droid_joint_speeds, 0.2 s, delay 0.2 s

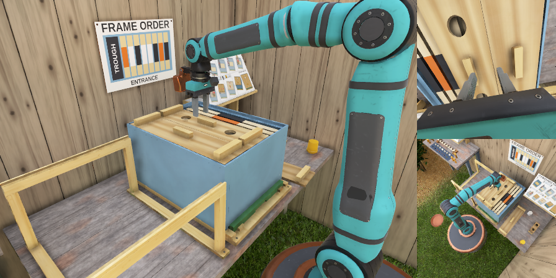R joints 13 1 103 1 75 -6, 651 -138 367, 1 1 -100, 13 99 1, 46. Base. Camera 95 644 716, 50 -75 -44, -83 -55 -1

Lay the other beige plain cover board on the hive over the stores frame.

[0.40, 0.06, -0.03, 0.00, -0.02, -0.40, 0.58, 0.000, 0.000, 0.00]
